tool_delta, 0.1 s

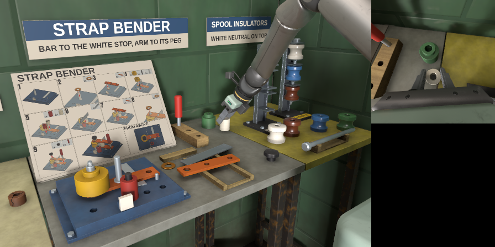R 137 359 1071, -44 80 40, 68 0 74, 36. Camera 404, -1 33 94, 100 2 0

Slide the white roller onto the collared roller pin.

R508487487501500498496
